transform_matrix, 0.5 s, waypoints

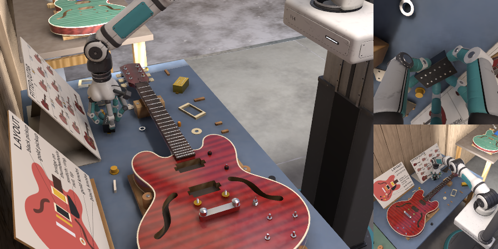R 727 -222 36, -1 0 -100, 94 -34 -1, 38, tips 0 -27 145, 41 -13 146, 15 23 145, -15 23 146, -40 -13 146. Base. Camera 898 970 802, -29 -77 -56, -93 37 -3
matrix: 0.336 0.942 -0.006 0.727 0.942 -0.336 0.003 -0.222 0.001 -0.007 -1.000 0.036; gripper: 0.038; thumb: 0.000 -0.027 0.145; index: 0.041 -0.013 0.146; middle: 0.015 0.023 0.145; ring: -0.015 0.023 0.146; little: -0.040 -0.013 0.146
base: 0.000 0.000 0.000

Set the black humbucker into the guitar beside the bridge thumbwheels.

matrix: 0.511 0.859 -0.003 0.706 0.859 -0.511 0.001 -0.151 -0.001 -0.004 -1.000 0.110; gripper: 0.023; thumb: 0.000 -0.022 0.143; index: 0.027 -0.009 0.143; middle: 0.015 0.016 0.142; ring: -0.014 0.013 0.142; little: -0.027 -0.008 0.142
